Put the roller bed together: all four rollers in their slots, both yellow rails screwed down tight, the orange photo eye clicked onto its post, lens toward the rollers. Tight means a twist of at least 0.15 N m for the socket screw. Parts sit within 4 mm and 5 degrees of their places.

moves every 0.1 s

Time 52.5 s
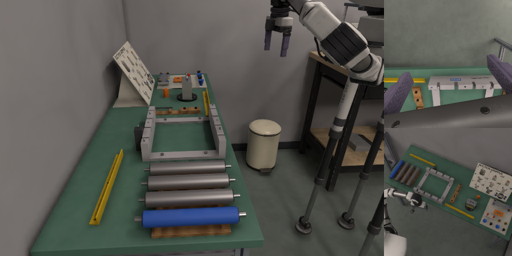C528 R583562512501600500526500403110e603538432

hold
B504500500
B513499500
B526498500
B540497500
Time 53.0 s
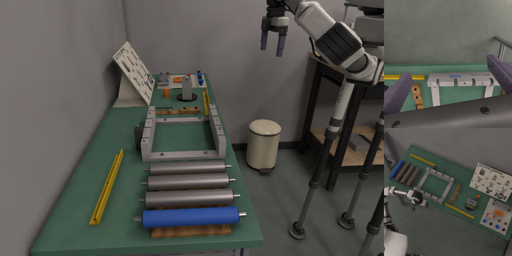C528 R577561511500600500526500403110e599538431

B552496500
B561496500
B566496500
B569496500
B568495500
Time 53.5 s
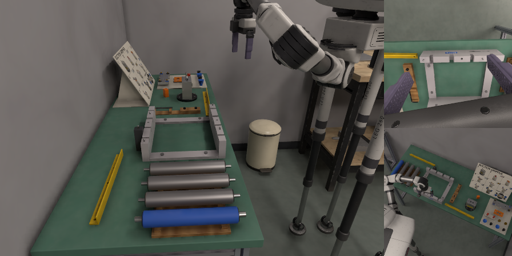C528 R546561504501600500526500403110e569538425

B564495499
B558496499
B549497500
B537497500
B524498500
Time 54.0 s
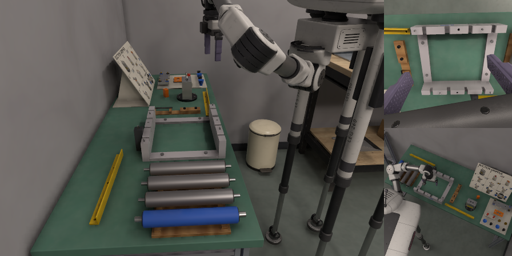C528 R520562500501600500526500403110e542538420

hold
hold
hold
hold
hold
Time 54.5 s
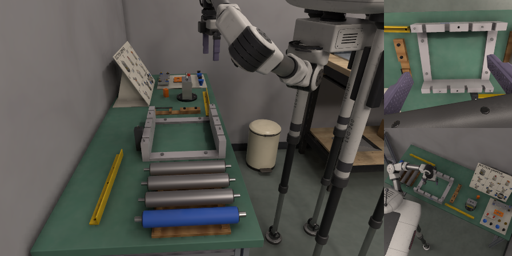C528 R520562500501600500526500403110e540538420

hold
hold
R499503496500495500500e510492494
R497507490500489500500e521486488
R495513480500478500500e528488481
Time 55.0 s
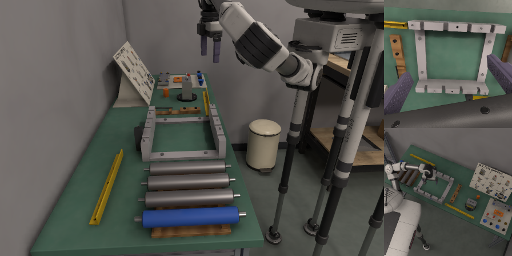C528 R519563497501600500535500406110e544536417

R492519473500470500500e529496478
R490523467500463500500e529502476
R490524465500461500500e526510476
R490524465500460501500e526509478
R490525465500460501500
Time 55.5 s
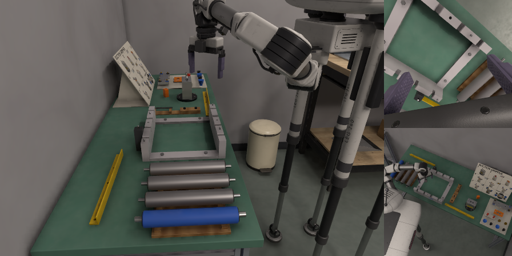C528 R514575481500600500585500447110e557537406

R490525465500459500500
R490524464500459500500
R489524464500460500500
R489524465500460501500
R490525465500460501500e520506490
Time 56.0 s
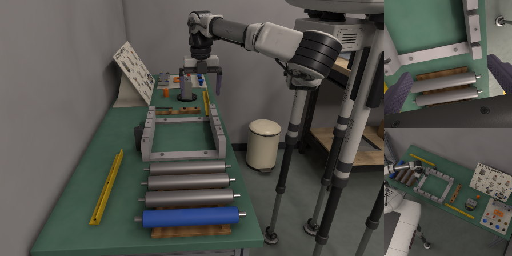C528 R509587463500600500599500515110e571538399

R490525465500460500500e517507491
R490525464500460500500e516505493
R489524464500460500500e513512491
R490524465500460500500e509520490
R490524465500460500500e508517492
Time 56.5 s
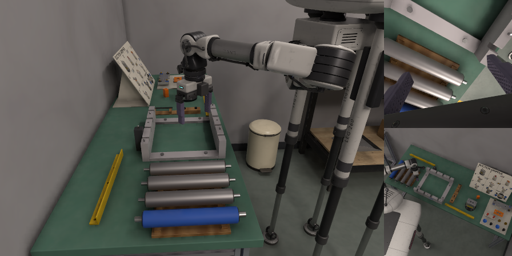C528 R505600445501600501566499575110e578544395

R490525465499459500500e510508495
R490524465499460501500
R490523466500461501500
R491521468500465500500
R493516476500473500500
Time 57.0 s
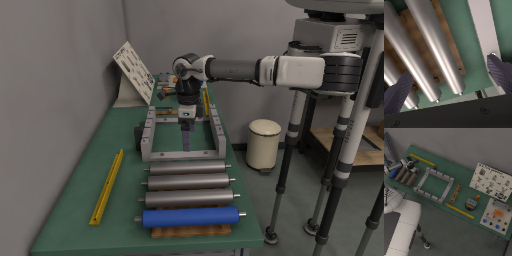C528 R500612428501600501506499600110e582547393

R495511485499483500500
R498505493499491500500
R500501498500497500500
hold
hold
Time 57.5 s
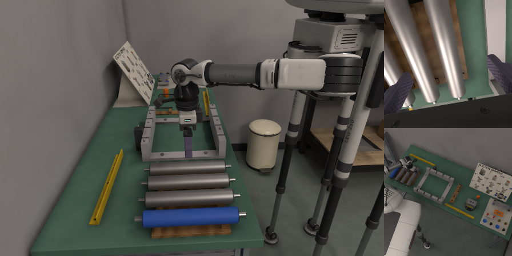C528 R499613426501600500494500600110e582547392

hold
hold
R499507500500500500460
R499516500500500500460
R500529500500500500460
R500537500500500501460
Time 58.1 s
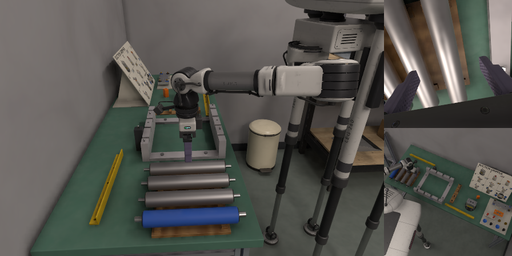C528 R499621426501600500494500600082e582550392

R500537500500500500468
R500531500
R499526500
R500522500
R500517500
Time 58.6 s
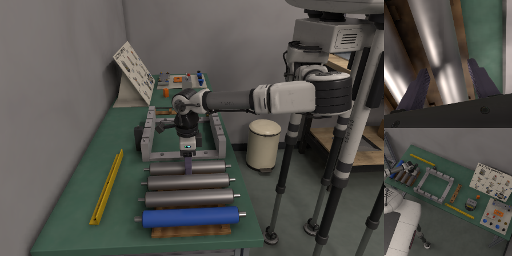C528 R499636426501600500494500600057e580557391

R500510500
R500505500
hold
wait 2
R500500500500500501460
R500500500500500501460
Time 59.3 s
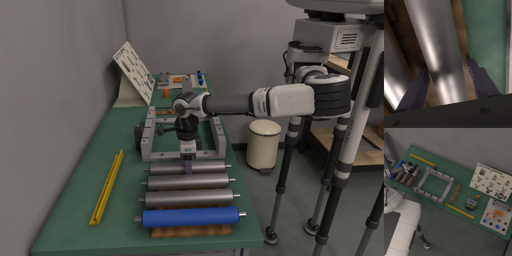C528 R499638426500600500494500600057e579559391

R500500500500500500460
hold
R500500500500500500460
R500500500500500500490
R500496500500500500490
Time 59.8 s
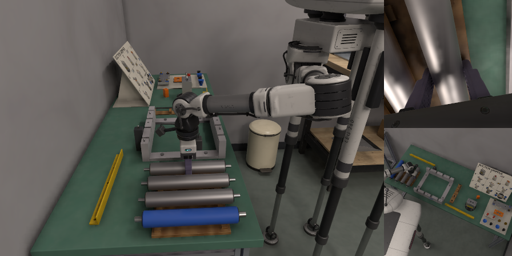C528 R499638426500600500494500600042e580559391

R500490500500500500490
R500478500
R500464500
R500452502
R500449504
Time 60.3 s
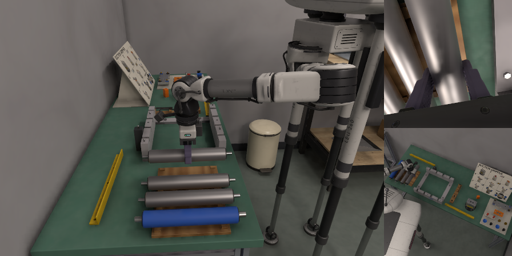C528 R499623426500600500494500600042e581552391

R499455511
R497466522
R495477537
R494486548
R494492554e469494512
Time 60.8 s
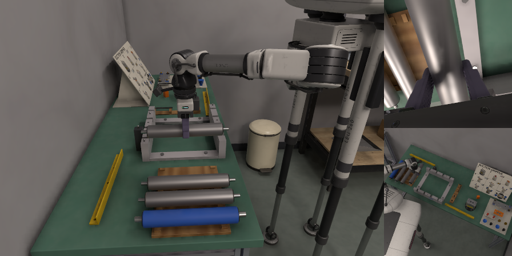C528 R497610442501600500494500600042e576543396

R493494554
R494495546
R496495533e478501510
R498497518e487506504
R499498508e494507500
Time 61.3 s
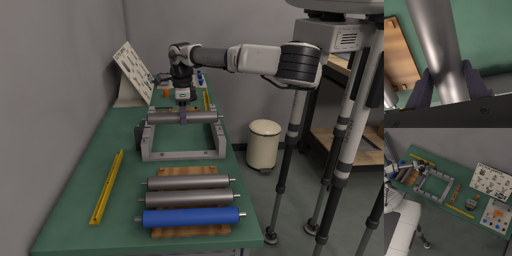C528 R495608459501600500494500600042e563543401

Re498503500
hold
hold
R500504499
R501511499
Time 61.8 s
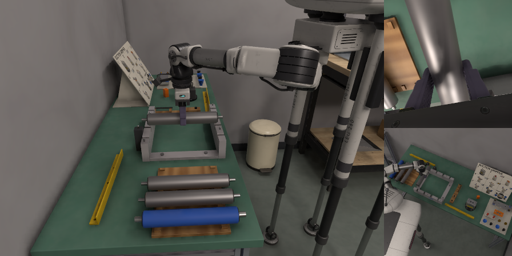C528 R494610459500600500494500600042e562544401

R501522499
R501530500
R500530500
R500525500
R500519500
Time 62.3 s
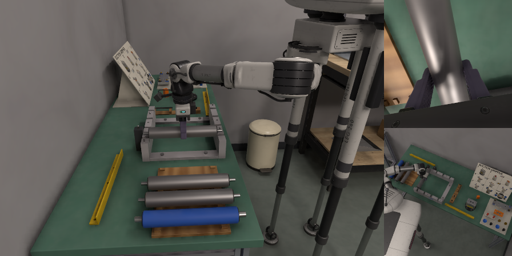C528 R495624459501600500494500600042e560550399

R501517500
R500516500
R500515500
R500509500
hold
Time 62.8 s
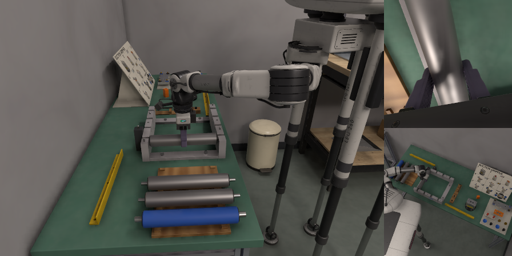C528 R495631459501600500494500600042e559554399

hold
R500500500500500500515
hold
hold
hold
R500499500
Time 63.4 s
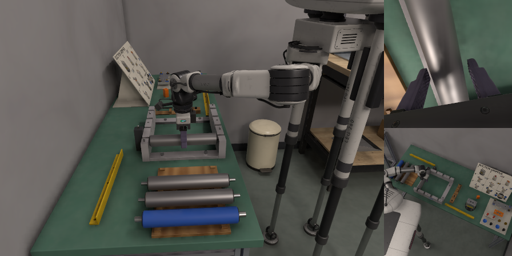C528 R495631459501600500494500600057e559554399

R500494500
R500487500
R501474500
R501464498
R501462491
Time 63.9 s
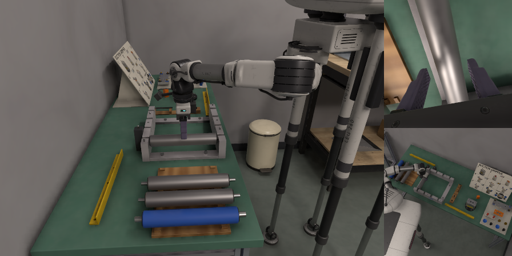C528 R495619459500600500494500600057e561550399

R502469481
R503482466
R504493453
R504500445
R505502443
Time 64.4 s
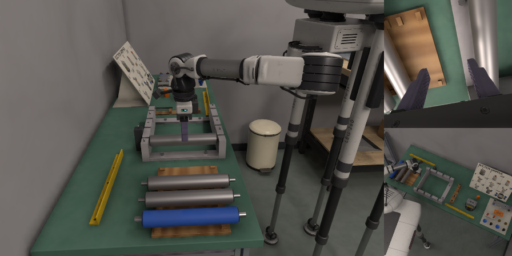C528 R497613439500600501494499600057e573547395

R505502444
R505501445
R505500447
R504500451
R503501463
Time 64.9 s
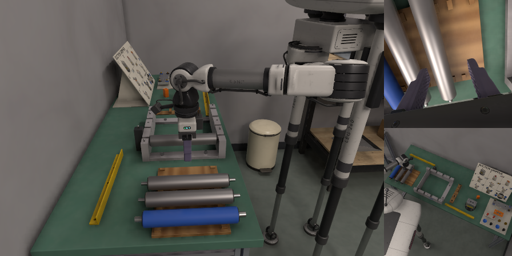C528 R499613413500600501494499600057e586550391

R502501476
R501500489
R500500496
hold
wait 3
R501500501
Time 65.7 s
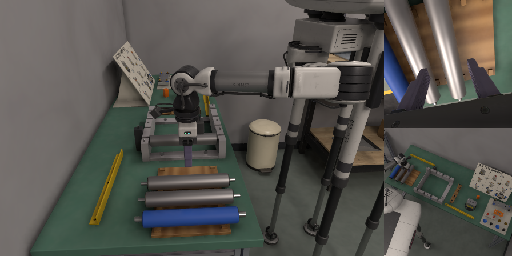C528 R500614408500600500494500600057e588551391

hold
hold
hold
R500506500
R500515500
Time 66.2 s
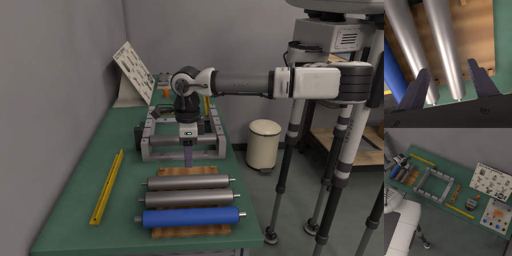C528 R500615408500600500494500600057e588551391

R500529500
R500537499
R501537500
R501531500
R500525500
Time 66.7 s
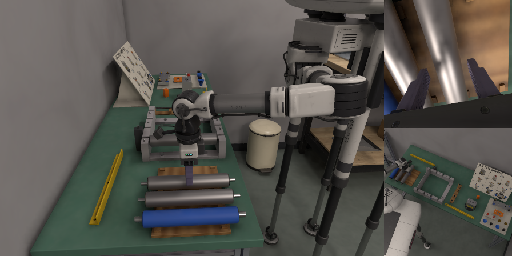C528 R500631408501600501494499600057e587558389

R500522500
R500516500
R500511500
hold
hold
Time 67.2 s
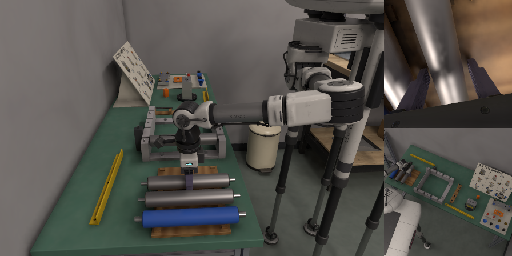C528 R500638408500600500494500600057e586562389

R500500500
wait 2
R500500500500500500460
R500500500500500500460
R500500500500500500460
hold
R500500500500500500460
R500500500500500500490
R501496500500500500490
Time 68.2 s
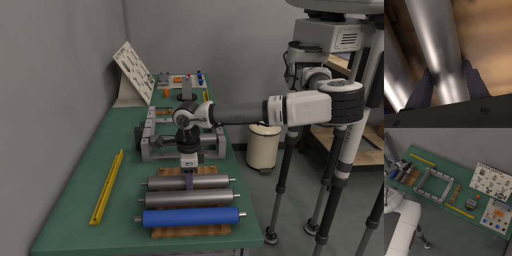C528 R500638408500600500494500600042e586562389

R501490500500500500490e502497500
R500477500e504493500
R499462500
R500451501
R500449504
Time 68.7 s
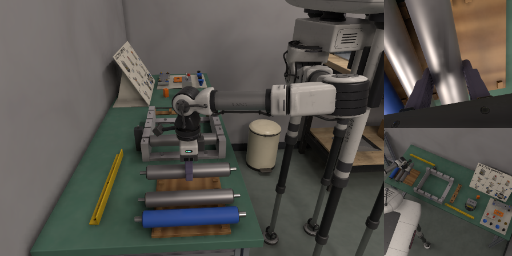C528 R500625408500600500494500600042e588557389

R499456513
R498467525
R496479540
R495488550
R495494557
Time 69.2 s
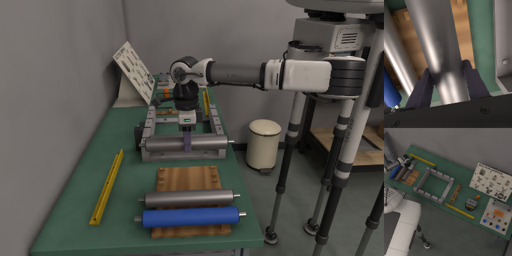C528 R499610423500600500494500600042e583548392

R495496559
R495496560
R495496559
R495496559
R495496560
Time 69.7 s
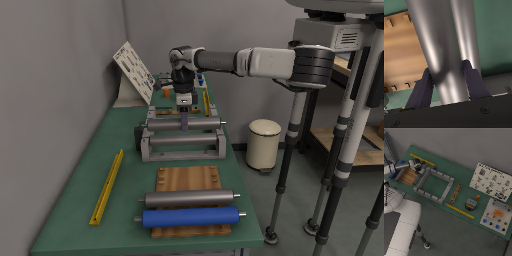C528 R496609452501600500494500600042e567544398

R495496558
R496496556e463499522
R497496547e466511517
R497497534e474515512
R498497518
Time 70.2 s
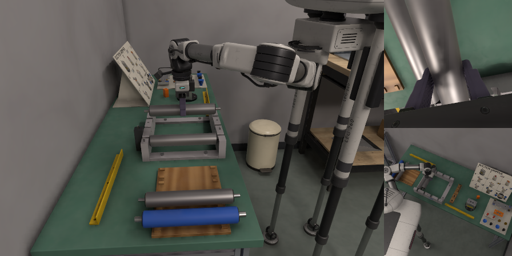C528 R493608477501600500494500600042e550545407

R499498508
hold
hold
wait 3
R501498499
hold
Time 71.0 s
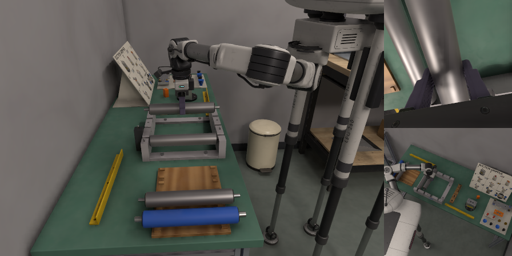C528 R493608479501600500494500600042e549546408

hold
hold
R500504500
R500511500
R501522500
R501530500
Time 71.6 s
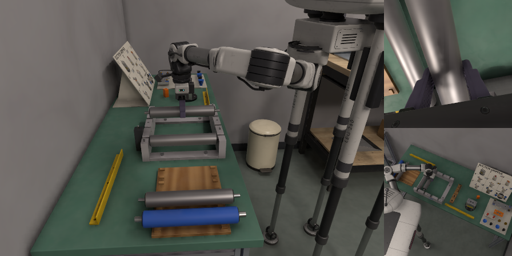C528 R493613479501600500494500600042e548547408

R501531500
R501526500
R501520500
R501517500
R500516500
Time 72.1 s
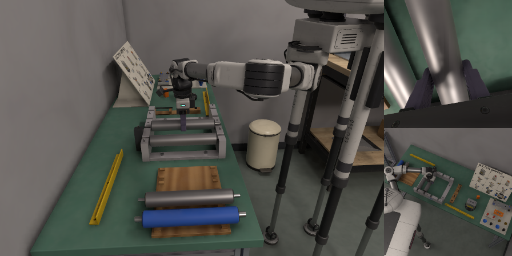C528 R494626479501600500494500600042e546554407

R500514500
R500509500
R500502500
hold
hold
R500500500500500500515
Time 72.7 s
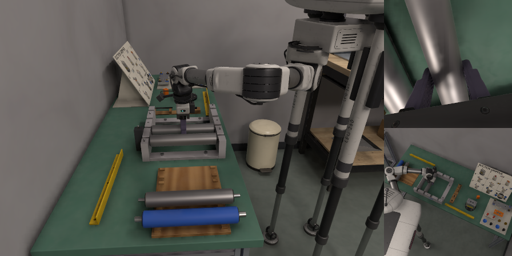C528 R494631479501600500494500600042e546556407

hold
hold
hold
R500499500
R500493500
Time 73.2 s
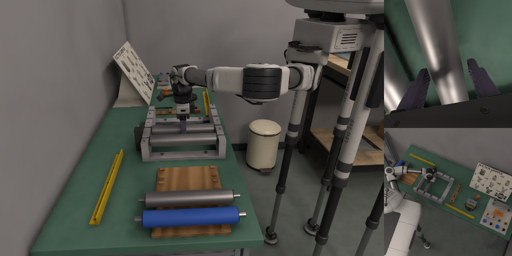C528 R494630479501600500494500600057e546556407

R500485500
R500471500
R501460498
R502462486
R502472472
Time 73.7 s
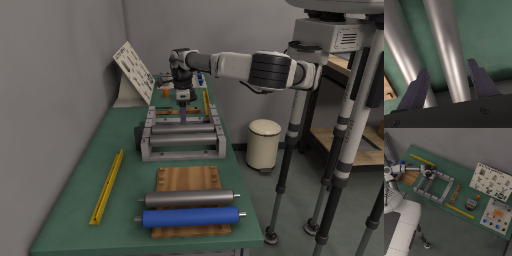C528 R494615476500600500494500600057e549549407

R502486456500500500500e531500479
R503495446
R504500441
R504501440
R504501440
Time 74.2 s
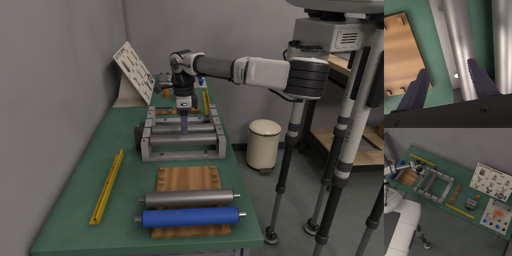C528 R496613449500600501495499600057e567550396

R504501439
R504501439
R504501440
R504500441
R504500440
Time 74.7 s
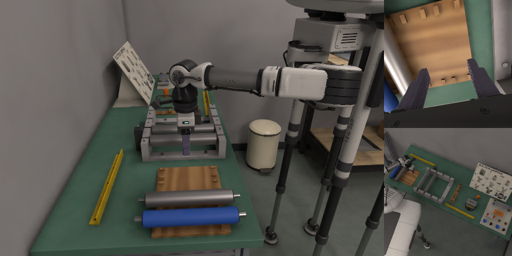C528 R498613419500600501495499600057e583553391

R504500440499500500500
R504501440
R503500440
R503500440
R504500442
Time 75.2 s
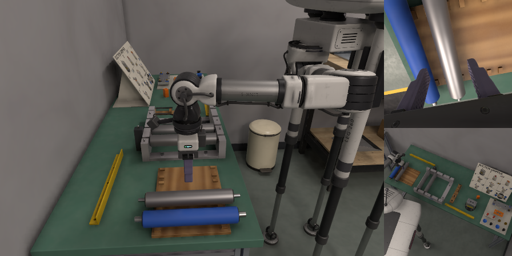C528 R501613388500600501495499600057e590555389

R504501446
R503500459
R501500473
R500500488
R500500496
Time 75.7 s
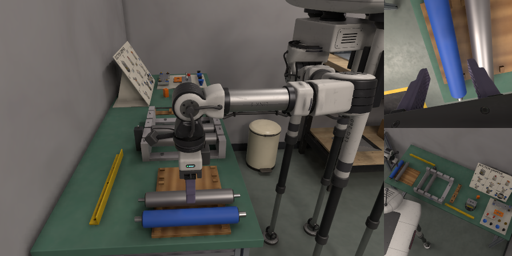C528 R502614373500600500495500600057e590557389

hold
hold
R500507500e500507499
R500515500
R501529501
R501537501
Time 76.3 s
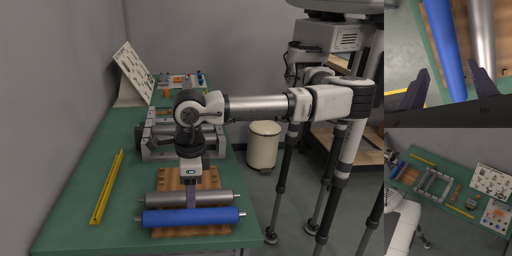C528 R502619373500600500495500600057e591560388

R501538501
R500532500
R500526500
R500523500
R500516500
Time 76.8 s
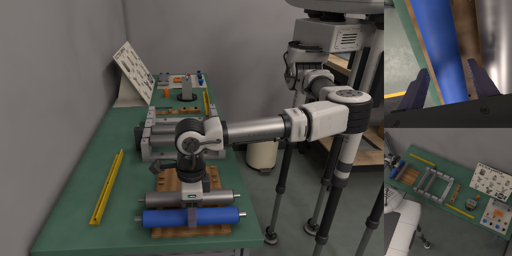C528 R502635373500600500495500600057e591568388

R500511500
hold
hold
hold
R500500500500500500460
R500500500500500500460
